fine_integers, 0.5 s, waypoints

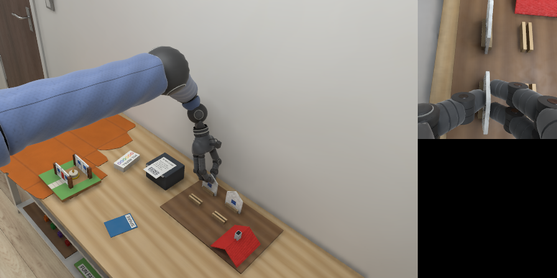R 878 -532 85, -22 -37 -90, -91 41 5, 1, tips 0 -13 176, 15 11 178, -15 11 178. Camera -133 -790 1019, 78 22 -58, 33 -94 10
87779,-53236,8526,14900,-22785,2738,66,0,-1257,17626,1517,1061,17784,-1517,1056,17803

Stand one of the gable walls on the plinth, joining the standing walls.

86856,-49651,17619,16520,-21811,3143,0,0,-470,17296,1517,471,17584,-1517,530,17572
